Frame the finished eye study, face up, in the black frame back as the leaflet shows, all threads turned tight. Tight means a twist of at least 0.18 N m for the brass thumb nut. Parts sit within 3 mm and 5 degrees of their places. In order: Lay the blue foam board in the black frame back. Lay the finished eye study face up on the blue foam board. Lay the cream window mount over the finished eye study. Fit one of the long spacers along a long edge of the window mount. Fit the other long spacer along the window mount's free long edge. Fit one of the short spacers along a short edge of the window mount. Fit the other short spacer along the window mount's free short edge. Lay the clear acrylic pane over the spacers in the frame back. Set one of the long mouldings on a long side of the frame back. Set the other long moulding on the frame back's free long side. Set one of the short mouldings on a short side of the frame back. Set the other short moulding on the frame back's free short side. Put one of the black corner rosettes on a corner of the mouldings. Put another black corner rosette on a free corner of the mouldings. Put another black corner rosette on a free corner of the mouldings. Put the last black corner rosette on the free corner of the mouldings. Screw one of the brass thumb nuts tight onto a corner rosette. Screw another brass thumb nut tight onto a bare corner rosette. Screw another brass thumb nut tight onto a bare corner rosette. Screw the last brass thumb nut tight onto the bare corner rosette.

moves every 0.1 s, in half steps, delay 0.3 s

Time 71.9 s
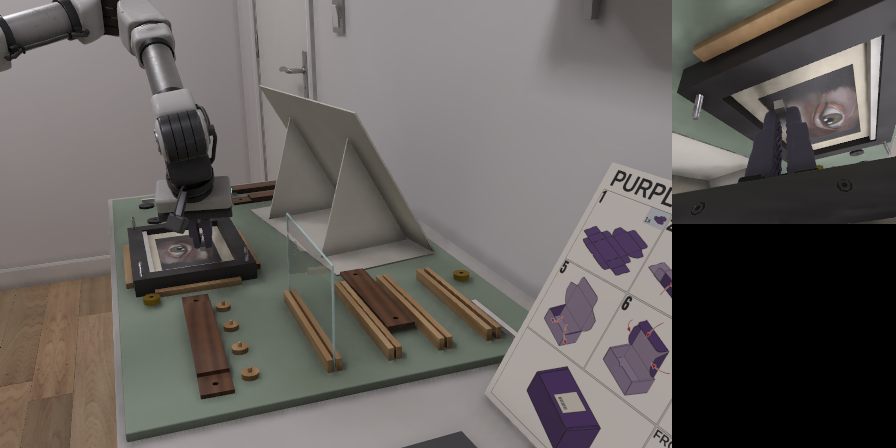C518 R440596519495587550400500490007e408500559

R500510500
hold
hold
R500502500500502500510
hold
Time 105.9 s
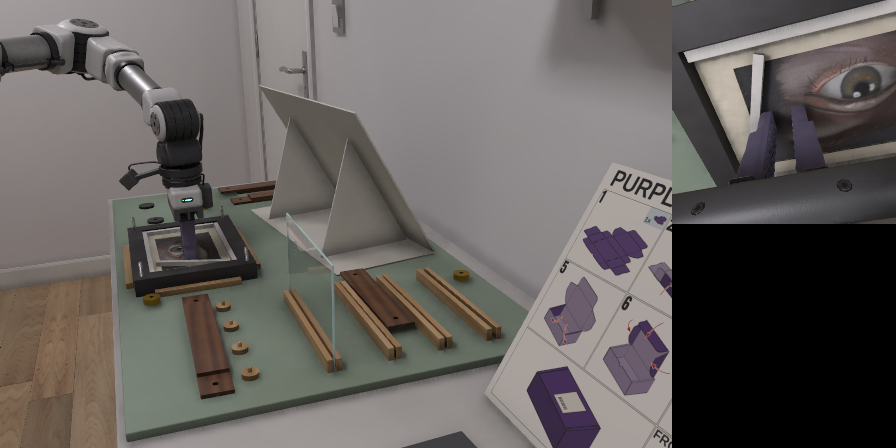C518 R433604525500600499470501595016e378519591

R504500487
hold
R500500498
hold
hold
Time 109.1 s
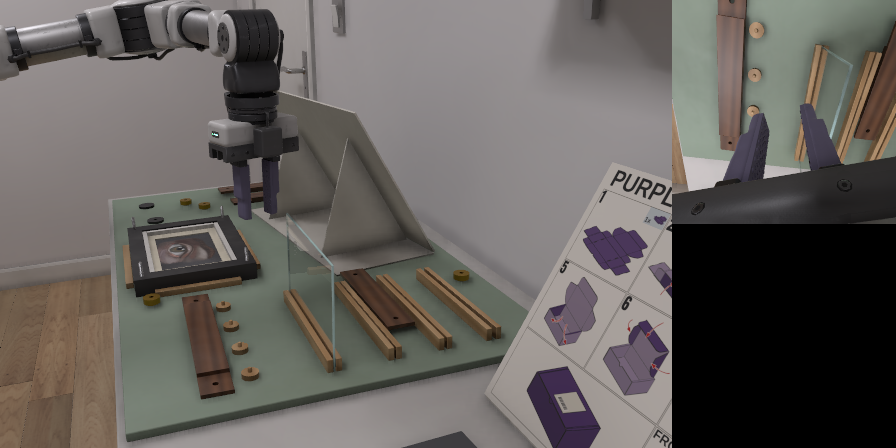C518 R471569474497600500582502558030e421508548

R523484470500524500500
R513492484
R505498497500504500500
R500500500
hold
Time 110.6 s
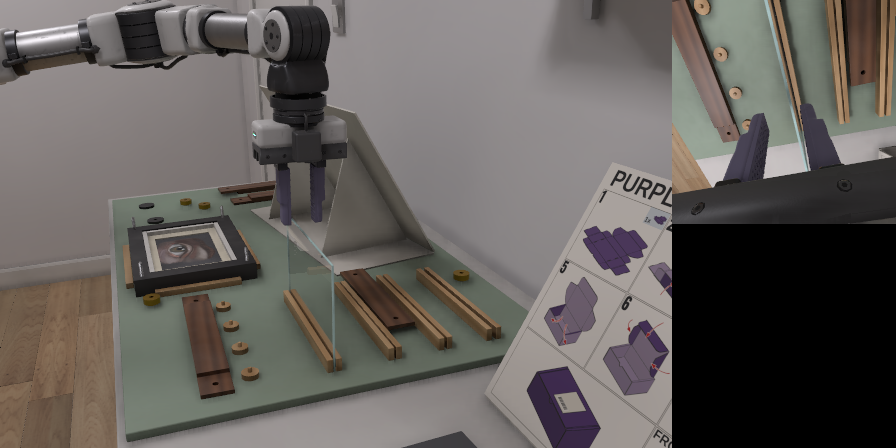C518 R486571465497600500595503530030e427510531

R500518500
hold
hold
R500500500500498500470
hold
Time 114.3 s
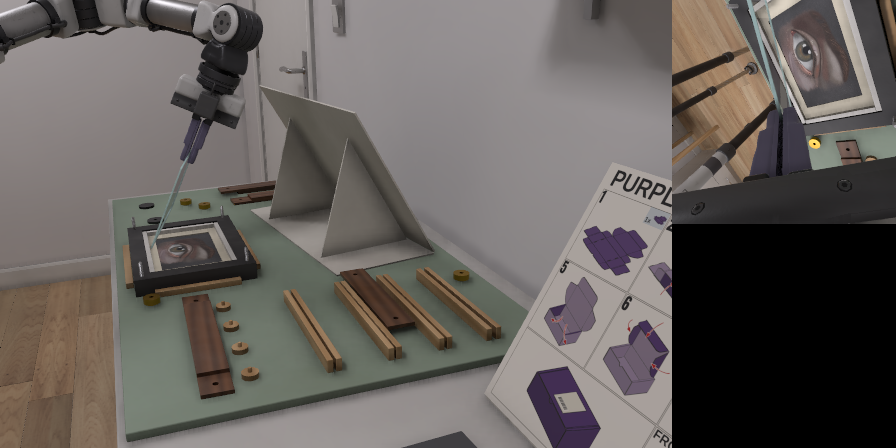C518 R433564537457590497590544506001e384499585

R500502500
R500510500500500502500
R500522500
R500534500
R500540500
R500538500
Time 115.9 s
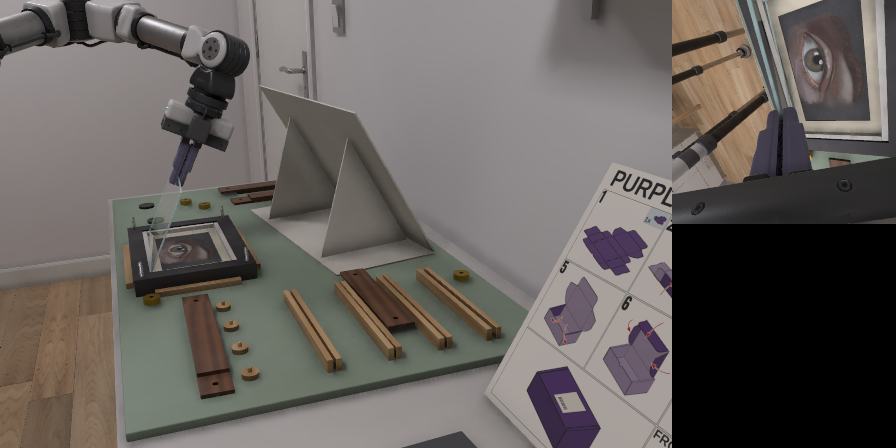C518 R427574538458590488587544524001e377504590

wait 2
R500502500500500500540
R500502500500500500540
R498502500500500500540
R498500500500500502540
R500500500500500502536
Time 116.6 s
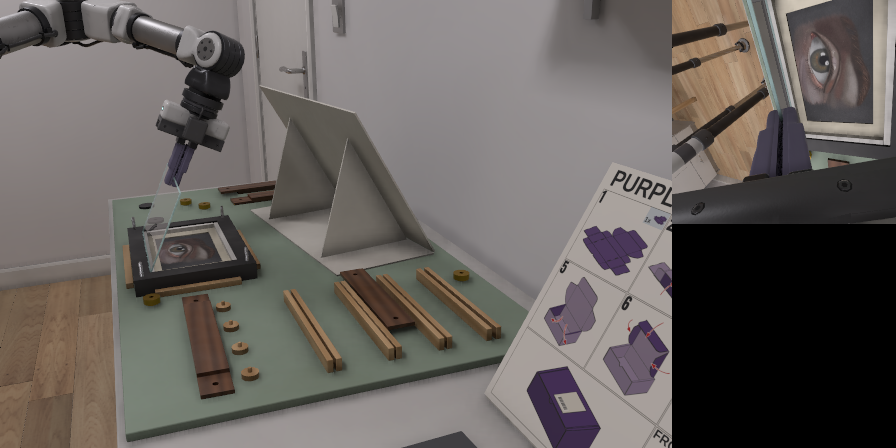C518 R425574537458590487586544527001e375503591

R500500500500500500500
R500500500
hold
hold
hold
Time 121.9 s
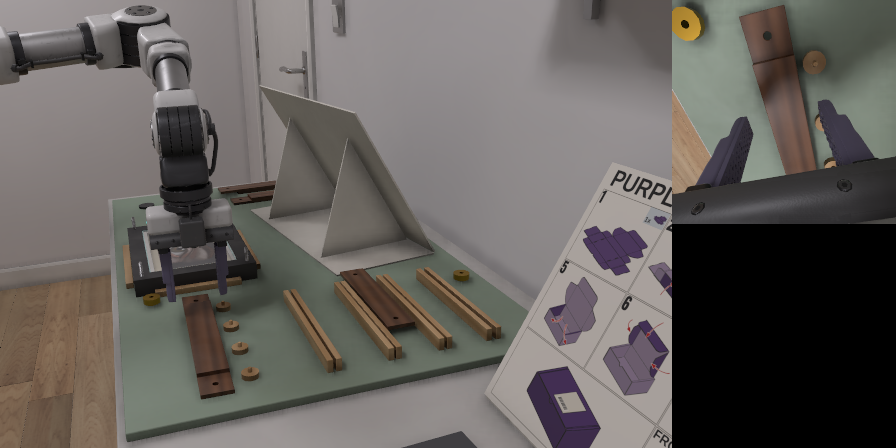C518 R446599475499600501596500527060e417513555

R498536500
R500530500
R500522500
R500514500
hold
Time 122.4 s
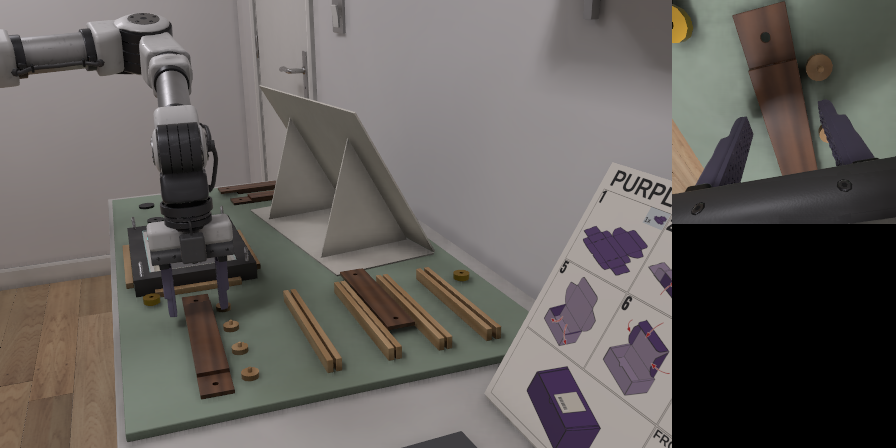C518 R446605475500600500596500527060e418517555

hold
R500500500500500500460
R500500500500500500460
R500500500500500500460
hold
R500498500500500500460
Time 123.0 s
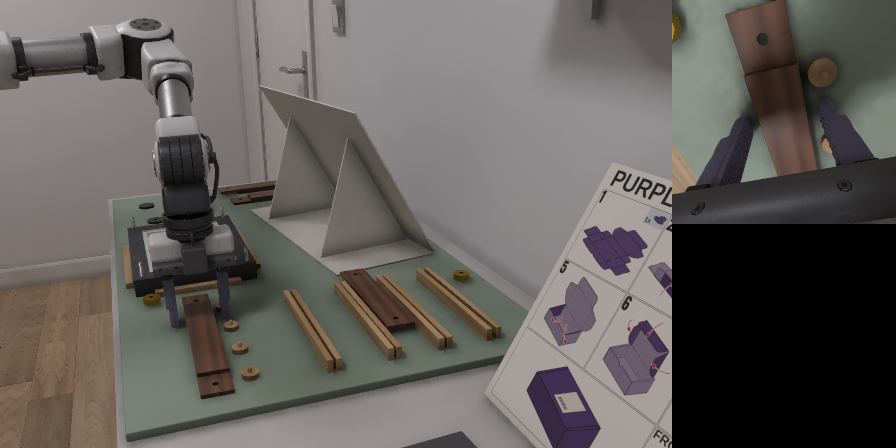C518 R446608475500600500596500527060e418518555

R500498500500500500490
R500500500500500500490
R500500500500500500490
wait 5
R500486500
R499470504
R497458516
R494458534
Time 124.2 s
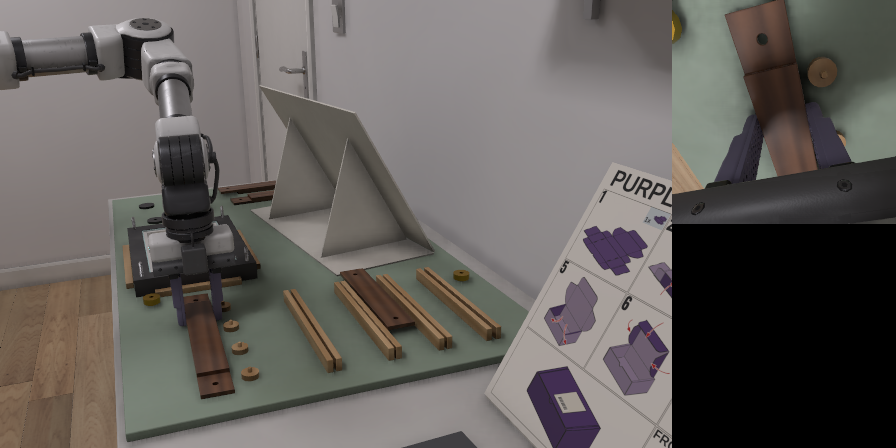C518 R446608475500600500596500527039e418518555

R492466561
R490474583
R487480599
R486484603500498500500
R486486605
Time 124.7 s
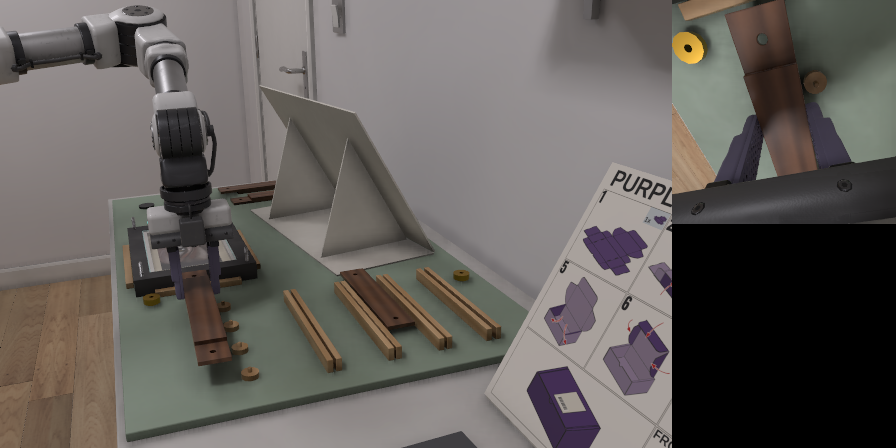C518 R445599482501600500596500527039e413513561

R486486605
R486486607500498502500
R486484607
R486484605
R486486605
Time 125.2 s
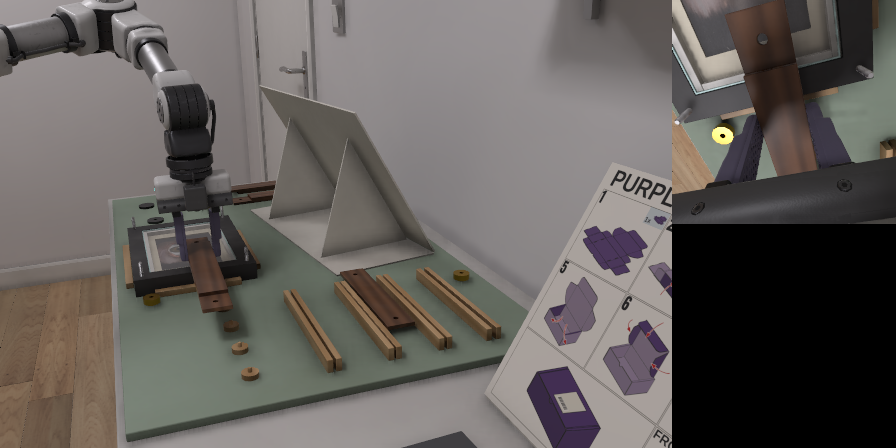C518 R442595508501600499596499528039e395507580

R486486607
R486486605500498500500
R487486601
R488488591
R491490567
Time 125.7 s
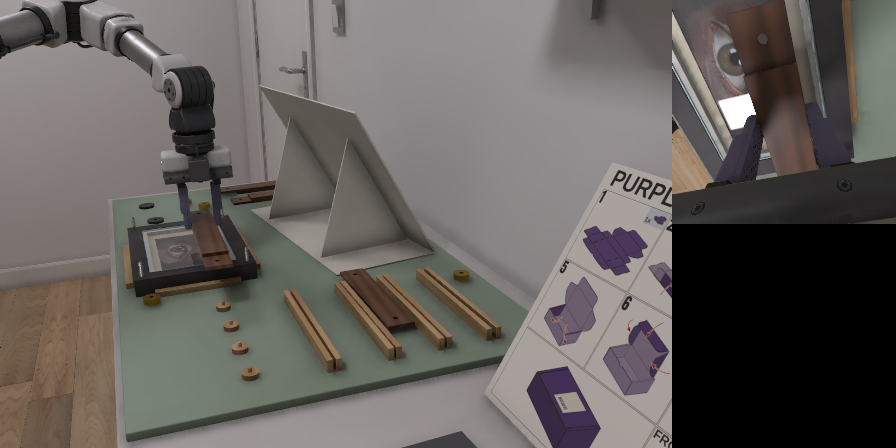C518 R438591535500600499596500528039e374503592

R495492544502498500500
R499496520
hold
R500500500
hold
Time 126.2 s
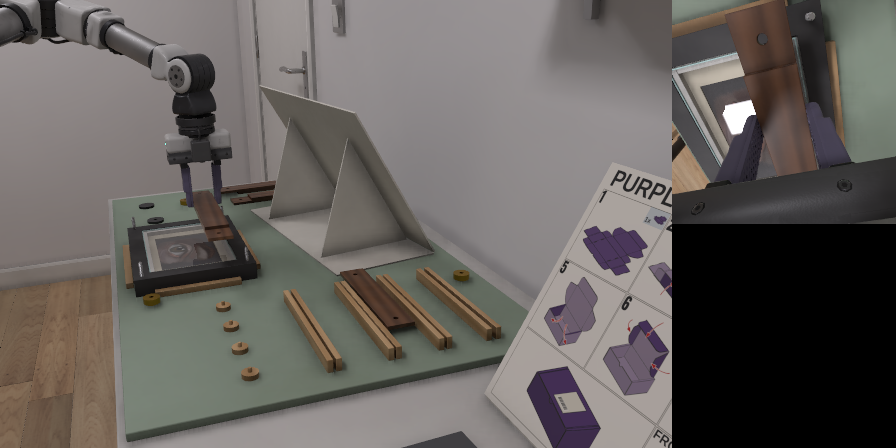C518 R435589555500600499596500530039e360501596

R502500500
R510504502
R519510505
R531516509498500500500
R539518511
R535518510
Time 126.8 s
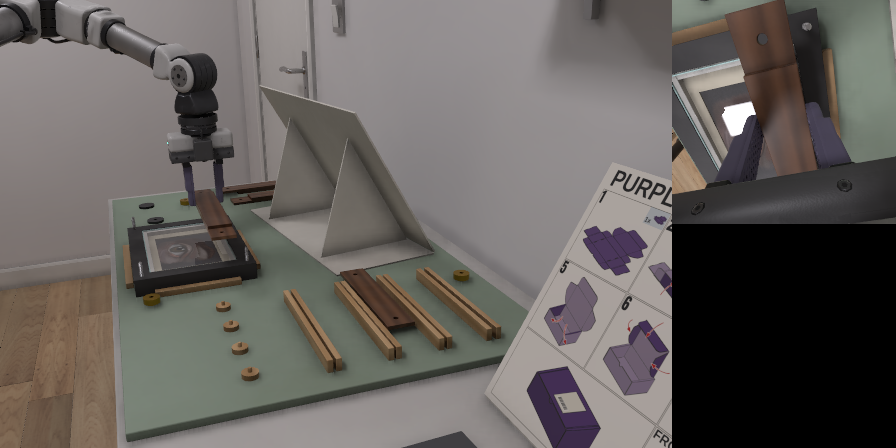C518 R436589556500600500595500530039e361501596

R525514506
R513512504
R506512503
R502516500
R500514500
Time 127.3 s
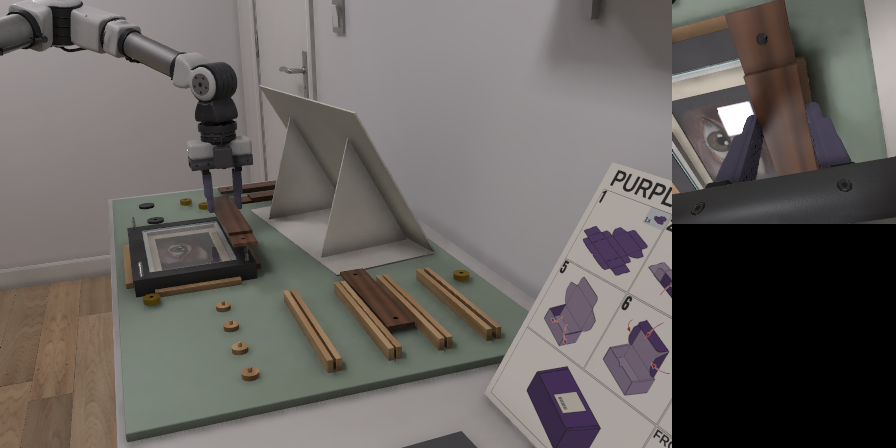C518 R444593558500600499595501530039e367505595

R498510500
hold
hold
hold
R502508500
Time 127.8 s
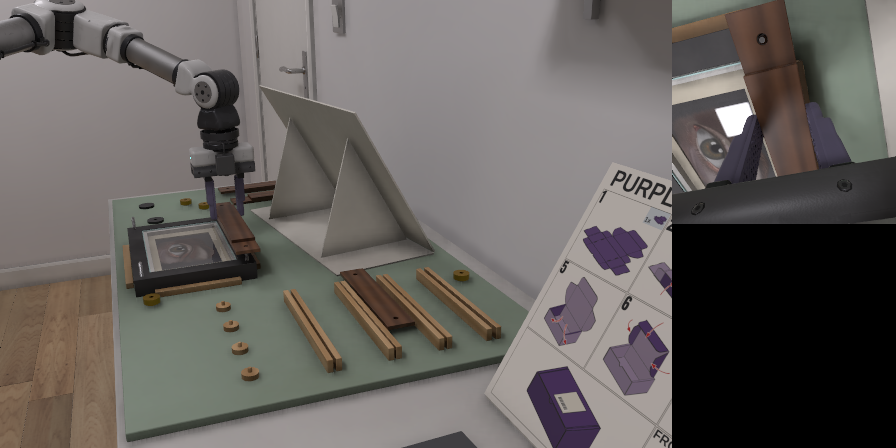C518 R444597559500600499595500530039e368507595

R500518500
R500524500
R500522500
R502512498
R504504501
R504500501
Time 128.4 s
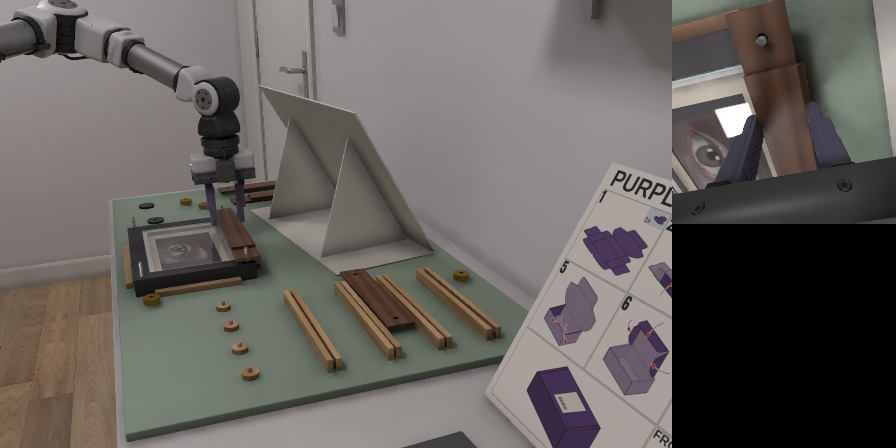C518 R444600559500600499595500530039e368509595

hold
hold
R504500503500500500513
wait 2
R502500500500500498500
hold
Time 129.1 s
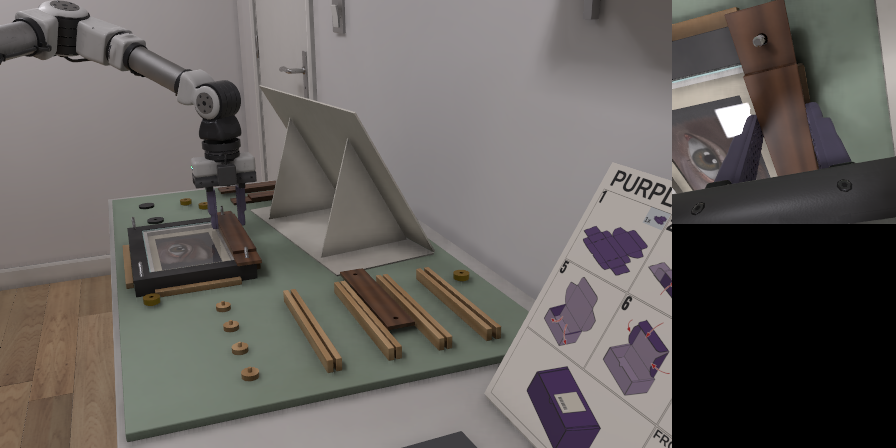C518 R445601559499600499595501530039e369510595

hold
hold
hold
R500484502
R499470504
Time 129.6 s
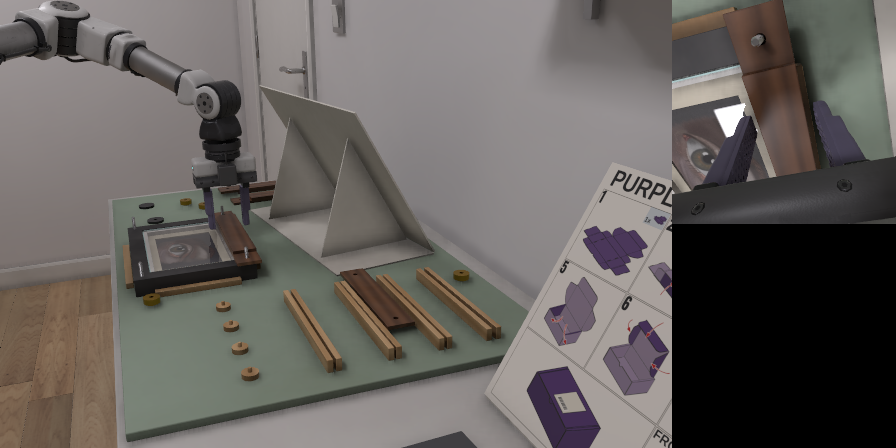C518 R445601559500600499595500530052e369510595

R498460512500494500500
R496462522500488498508
R493472541501478496500
R489488555501470496500
R487498567501464496500
R486502571501464494500
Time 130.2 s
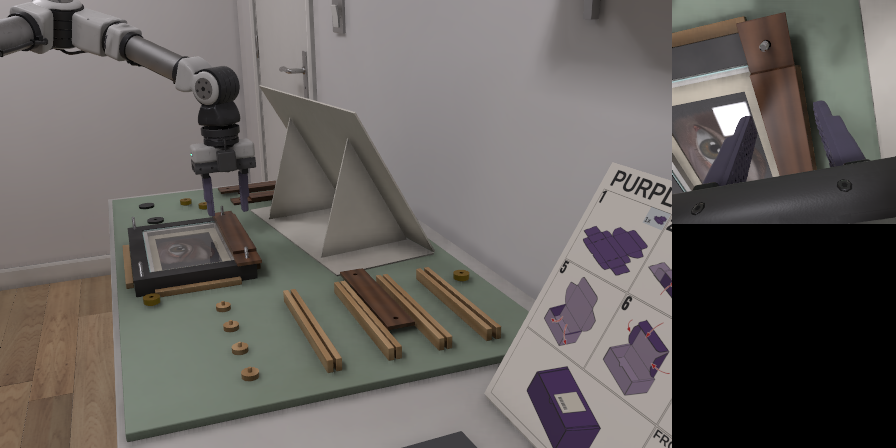C518 R445594561501600499594499534052e366506595

R486502573501462494500
R486502573501462494500
R486502573501462494500
R486502573499462494500
R486502571499462494500
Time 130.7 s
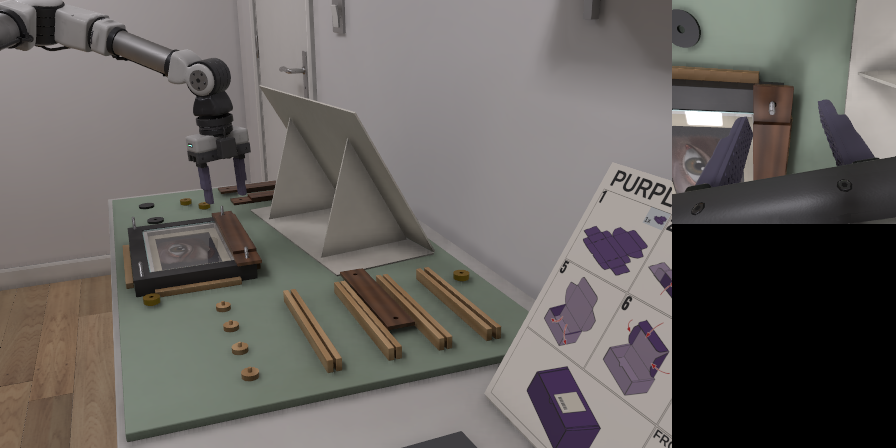C518 R441593577505600501580495560060e356505598

R486502573499462494500
R488502571499462492500
R488502573497462491500
R488502571497462491500
R488504571497462493500
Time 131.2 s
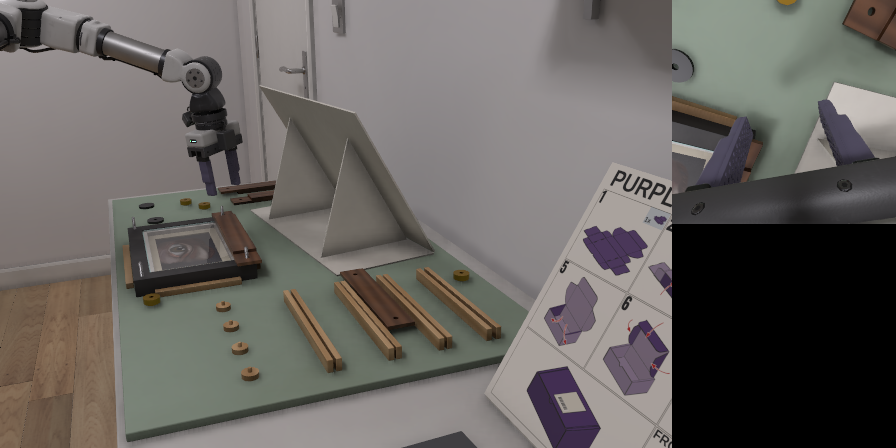C518 R438593596510599503555492583060e347506599

R497504564497462493500
R508504560497462491500
R522506552497462491500
R532508548497462491500
R548510541495464491500
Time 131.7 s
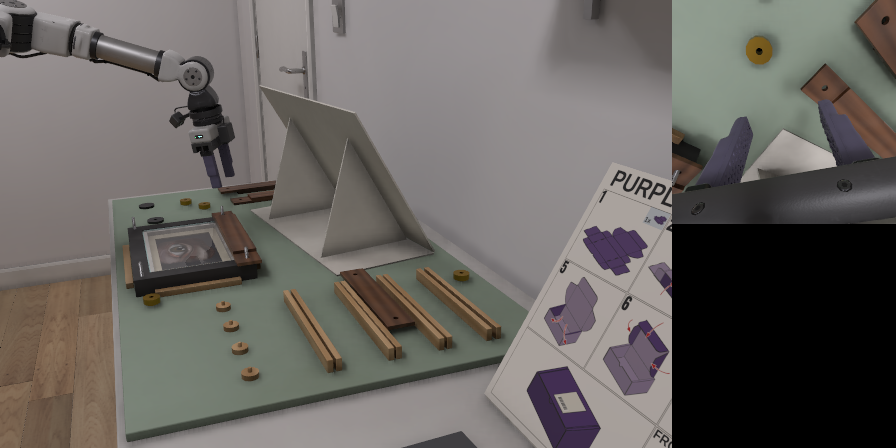C518 R435594614515599505523492597060e341508600

R559510534495464491500
R564512529495462491500
R564512529495464491500
R553510523495470493500
R540506517497478495500
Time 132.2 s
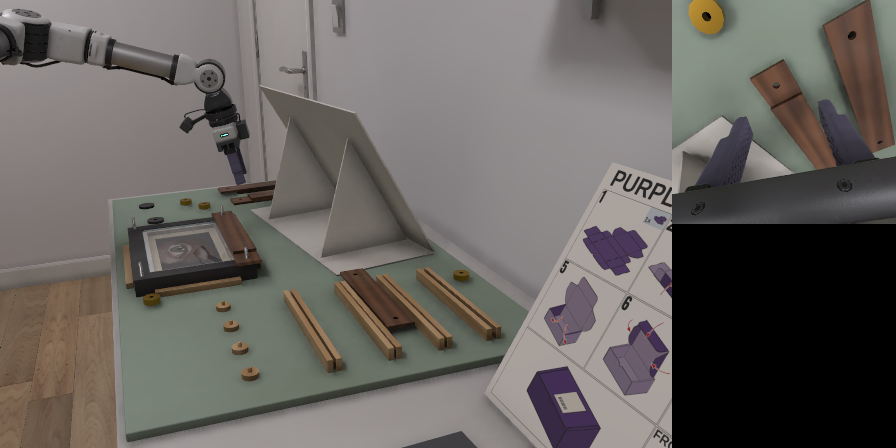C518 R444597626520598507489495599060e349514600

R521502508499488496500
R508500503
hold
hold
R501514496
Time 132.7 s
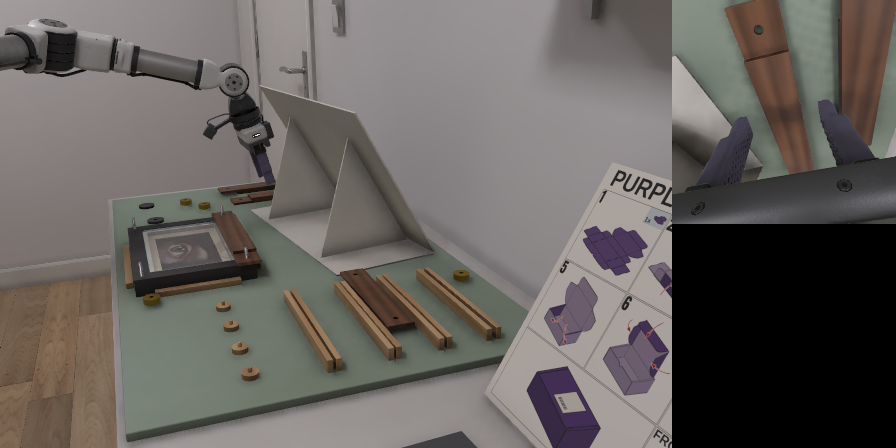C518 R456599631523597508466500594060e360518598

R503528494
R503538494500502502500
R500536498
R500532500
R500522500
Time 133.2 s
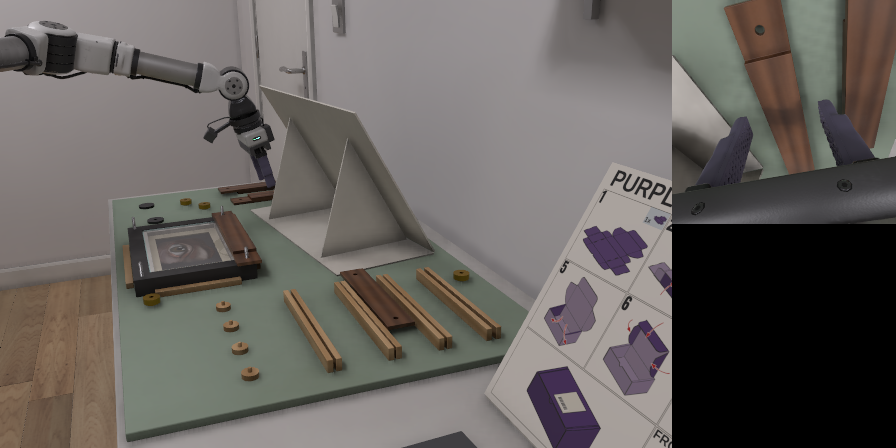C518 R456601630524597509466500594060e360519598

R500512500
hold
hold
R500500500500500500460
R500500500500500500460
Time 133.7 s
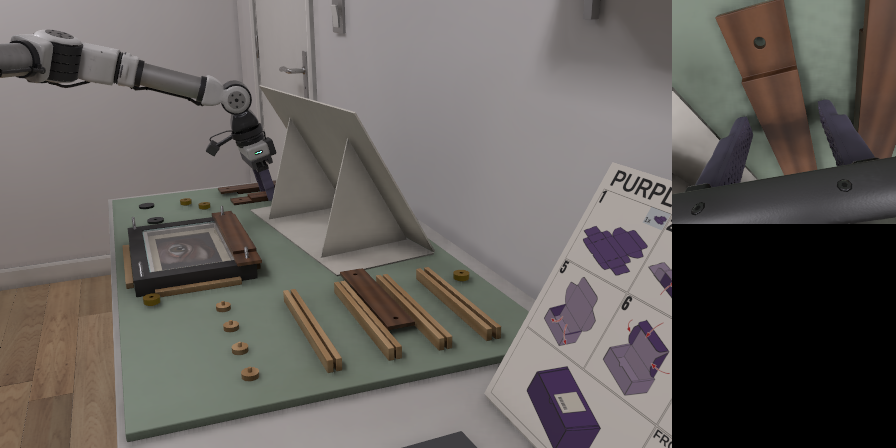C518 R457608630523597508467500594060e362523597

R500500500500500500460
hold
R500500500500500500460
R500500500500500500460
hold
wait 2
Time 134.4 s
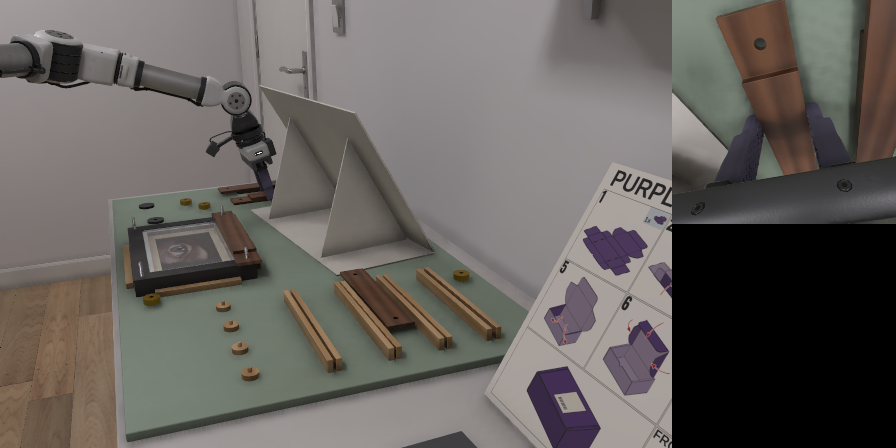C518 R457608630523597508467500594039e362523597

hold
R500482500
R496464499
R481450495
R461448489500504500500
R432452480500508500500
R407456474500512502500
R394460470501518504500
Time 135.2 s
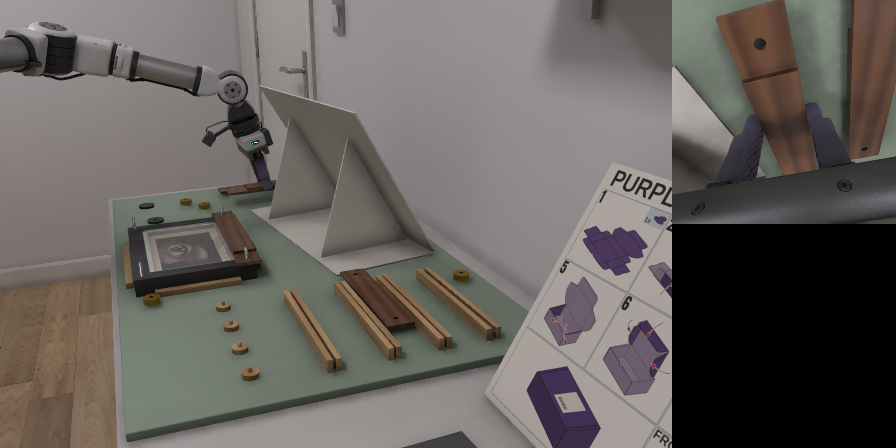C518 R454601629523597509467500594039e360519598

R392462469501526504500
R392466469499532506500
R396468468499534506500
R413472461499536506500
R431480454499538506500
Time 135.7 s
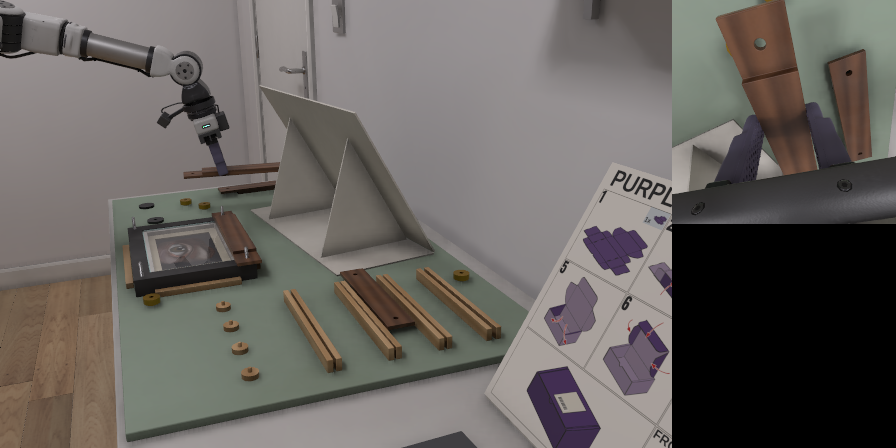C518 R430590622523597506483498598039e336508600

R455488444499538506500
R474496437499538504500
R490502429497538504500
R498504427498540502500
R503504423498540502500
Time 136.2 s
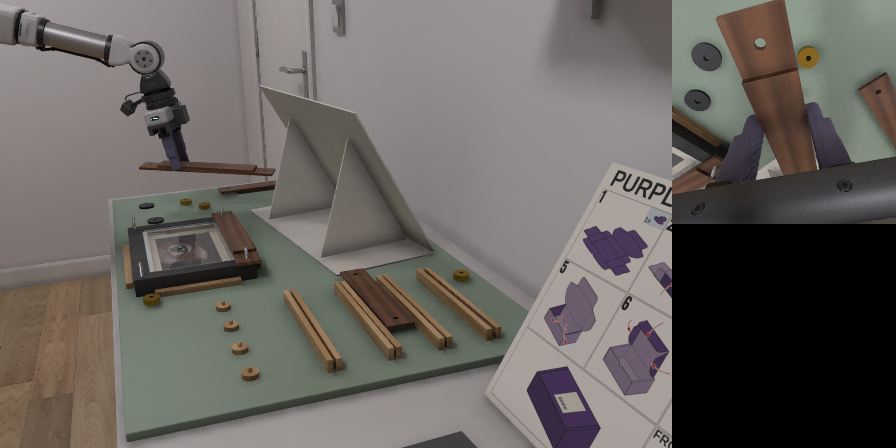C518 R412585611519598499515498599039e317502596

R505504424498540502500
R505504424498540502500
R503504423498538500500
R503504423496538499500
R503504423496538499500
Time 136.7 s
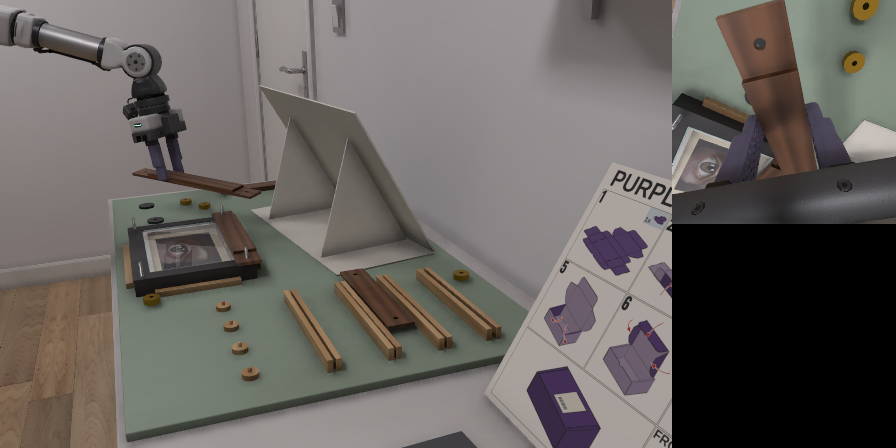C518 R412586592515598492548500588039e316502596

R503504425496540499500
R503504425496540497500
R503504425496538497500
R503504423494538497500
R503504423494538497500
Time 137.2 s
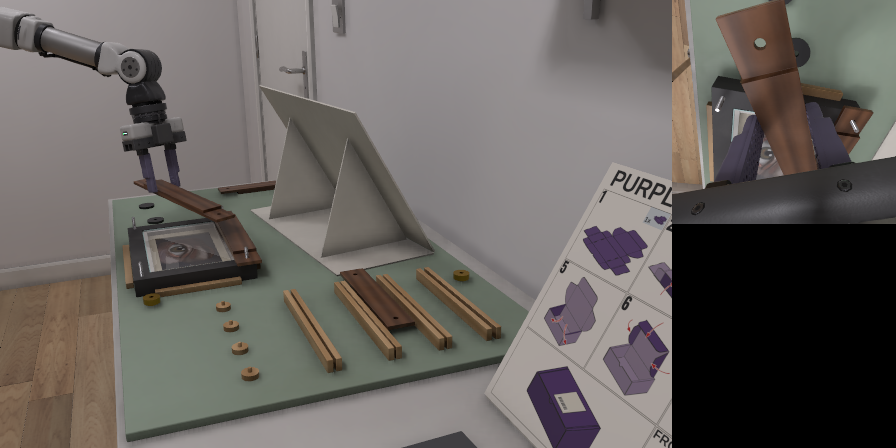C518 R413587572512598485576501566039e321504597

R503504425495538495500
R502504440497532495500
R501502456496524497500
R502502476
R502500490498504500500
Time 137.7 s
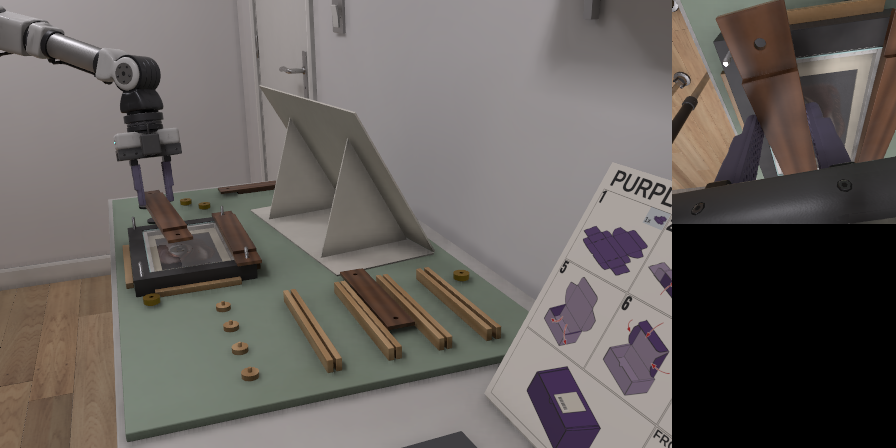C518 R413588553509597478593500537039e327507599

hold
hold
R490504498
R481510495
R469514491
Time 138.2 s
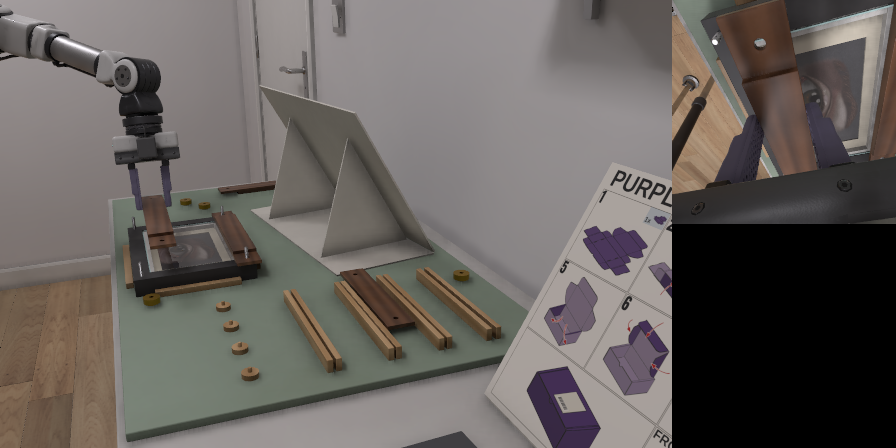C518 R414588548507597476596500529039e331508599

R462516487
R466516488
R473514491498500500500
R487512496
R494514499
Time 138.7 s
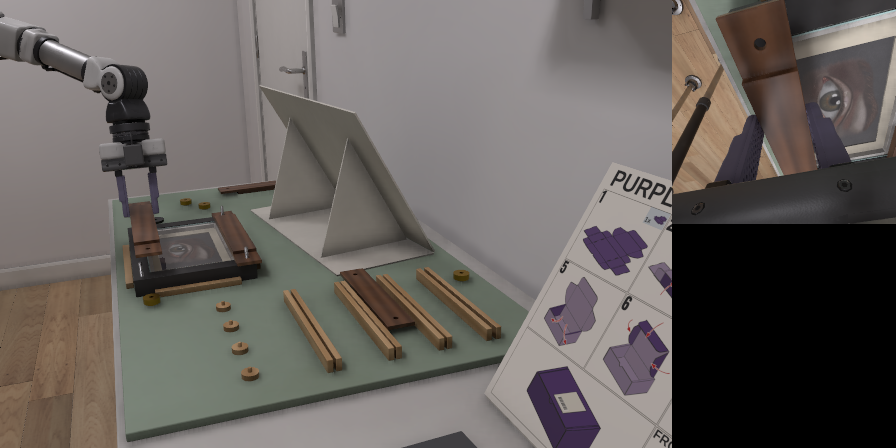C518 R407591546508597476596500529039e326509599

R500516500
R500516500
hold
hold
hold
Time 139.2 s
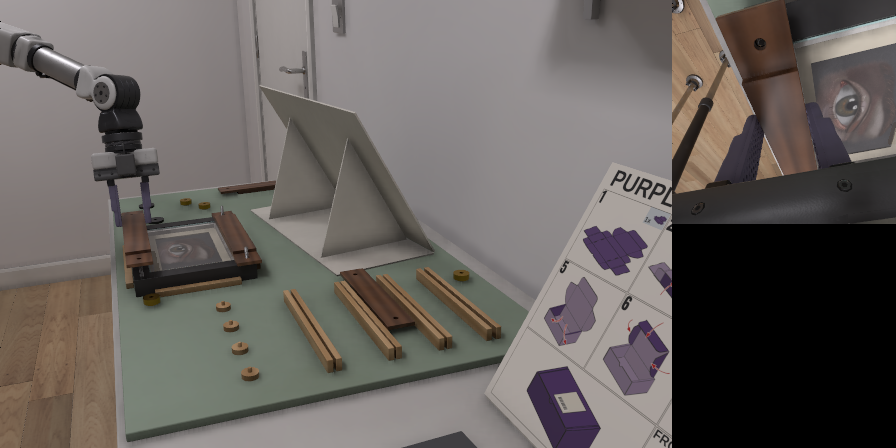C518 R405595545508597475596500529039e323511599

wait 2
R500510500
R500518500
R500524500
R500522500
R498514500
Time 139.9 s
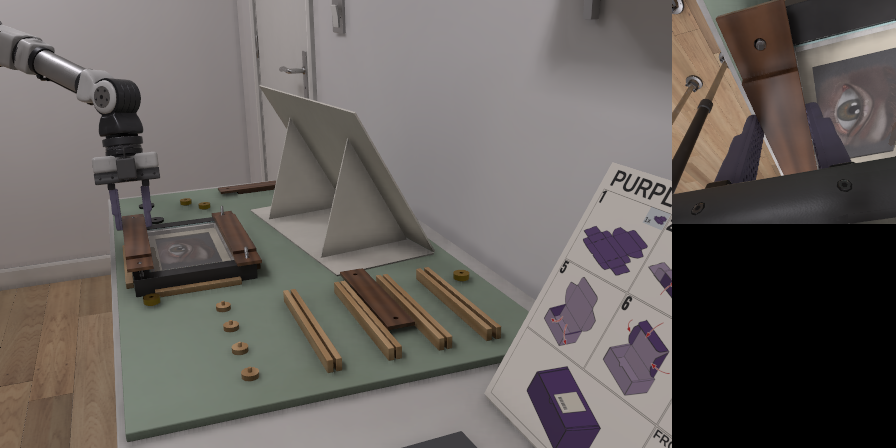C518 R405597545508597475596500529039e324512599

R496504499
hold
hold
R498502500500500500513
hold
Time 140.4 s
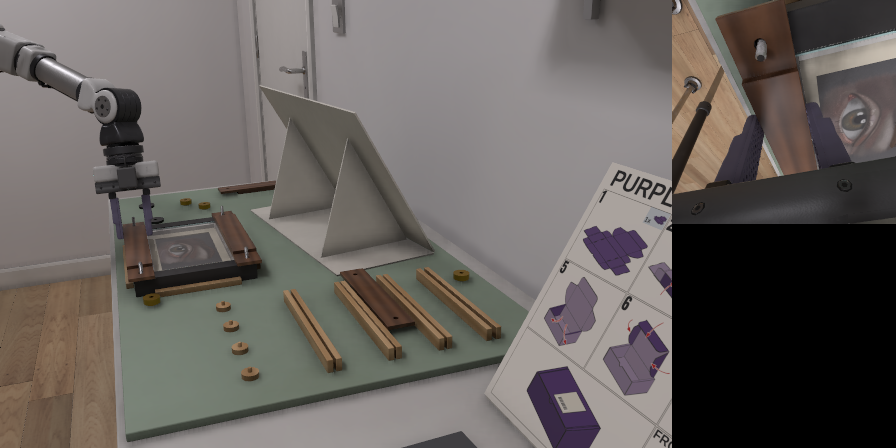C518 R404600545508597475596500529039e324514599

hold
hold
R498500500
hold
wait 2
R500484500
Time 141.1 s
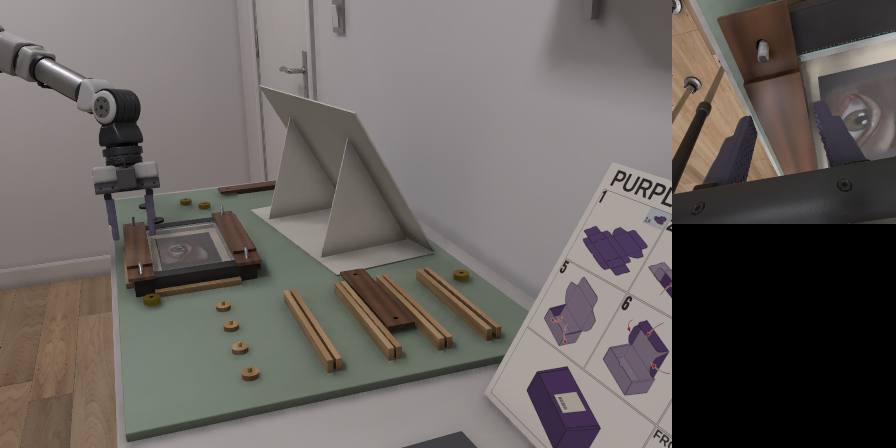C518 R404600545508597475596500529052e324514599

R502468502500498500500
R506460513502494502500
R511464528501488504508
R520476550501478506500
R527490568503468509500
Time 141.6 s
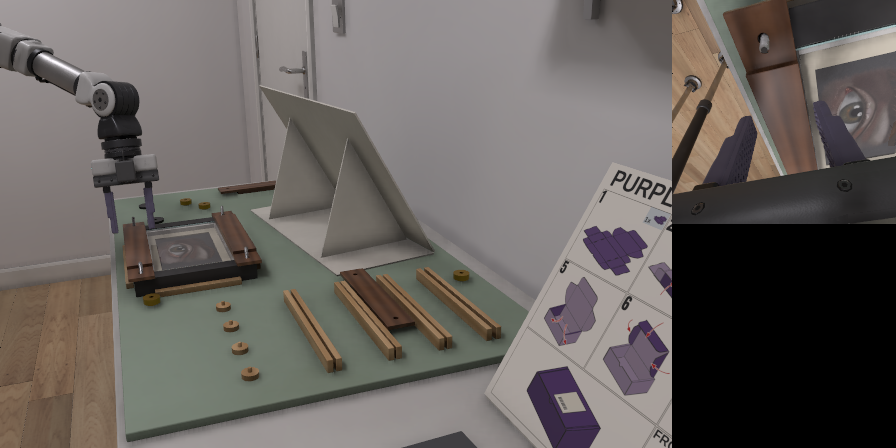C518 R404596546508597475595500530052e323512599

R531502580502464511500
R533506583502462511500
R532506585505462509500
R534506585505462509500
R534506585505462509500
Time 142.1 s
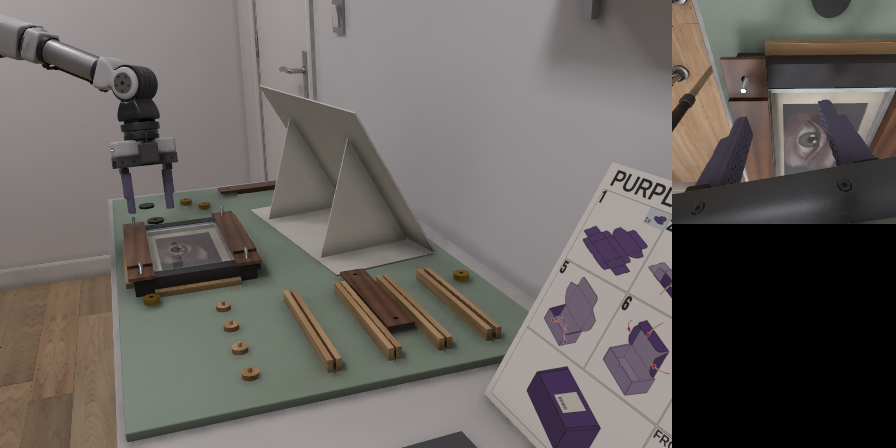C518 R410593561507597479585506552060e324508598

R534506585505462509500
R532506587505460507500
R532506585505460507500
R532506585505462507500
R534506585505462507500
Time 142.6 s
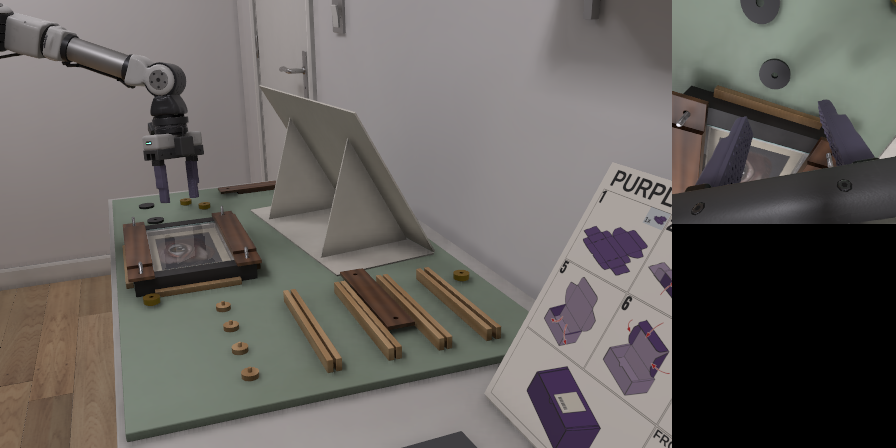C518 R419594583504599484562510578060e330507599

R534506585505462507500
R534506585507460505500
R532506585507460505500
R532506585505462505500
R534504585505462505500
